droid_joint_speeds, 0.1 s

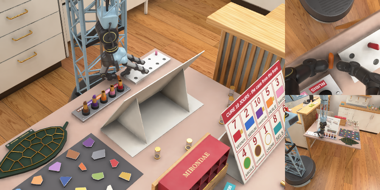R joints 40 65 -5 119 -108 -14 3, 401 -280 865, 0 21 -98, 47 86 18, 15, tips 0 -20 157, 30 124 157, 0 18 160, -30 125 157. Torso joints 787. Base. Camera 1425 -1146 1982, -52 52 -68, 69 72 2

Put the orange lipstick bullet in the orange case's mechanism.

[-0.01, 0.00, 0.00, 0.00, 0.01, 0.01, 0.01, 0.90, 0.000, 0.000, 0.000, 0.000, 0.000, 0.000, 0.000, 0.000, 0.000, 0.000, 0.000, 0.000, 0.000, 0.000, 0.000, 0.00]
